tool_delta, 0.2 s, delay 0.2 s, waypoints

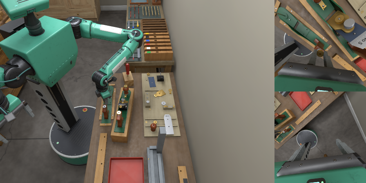R -447 594 347, 0 100 0, -44 0 -90, 110. L -217 942 736, 0 100 1, 51 1 -86, 23. Base. Camera 1116, -1 76 65, 100 1 0

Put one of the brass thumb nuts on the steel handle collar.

R500499500500500500500 L495499513499500499493 B500500500
